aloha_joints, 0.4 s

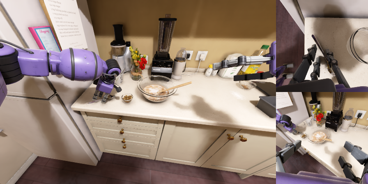R joints 36 82 28 123 -84 68 24, 557 -246 302, 66 53 -54, 46 -85 -27, 128. L joints 115 69 -96 94 -105 92 -27, 642 318 40, 9 50 -86, 97 14 18, 28. Torso joints 422. Camera 191 12 451, 79 11 -60, 14 -99 0
[2.002, 1.198, -1.671, 1.645, -1.832, 1.599, -0.468, 0.22, 0.630, 1.426, 0.481, 2.150, -1.471, 1.181, 0.417, 1.00, 0.422]

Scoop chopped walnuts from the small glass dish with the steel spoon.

[1.960, 1.295, -1.593, 1.632, -1.724, 1.483, -0.456, 0.22, 0.630, 1.426, 0.482, 2.150, -1.471, 1.181, 0.418, 1.00, 0.422]
